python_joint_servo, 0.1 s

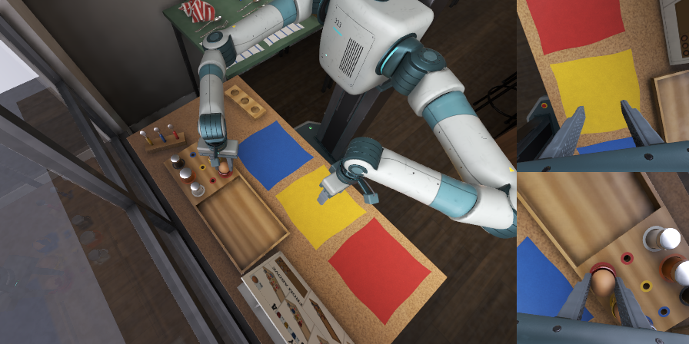R joints 81 3 -82 69 79 -93 12, 673 63 71, 1 0 -100, 80 -60 0, 43. L joints 92 74 -83 130 -84 95 -33, 436 380 165, 0 -1 -100, 100 1 0, 66. Torso joints 665. Base. Camera 767 482 892, -22 -37 -91, -86 52 -1
right.servo_j([1.417, 0.055, -1.439, 1.205, 1.377, -1.622, 0.206])
right.gripper.move(0.043)
left.servo_j([1.600, 1.287, -1.456, 2.274, -1.472, 1.666, -0.572])
left.gripper.move(0.066)
torso.move(0.665)
base.move(0.000, 0.000, 0.000)

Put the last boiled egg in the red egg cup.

right.servo_j([1.413, 0.058, -1.445, 1.206, 1.376, -1.615, 0.207])
right.gripper.move(0.041)
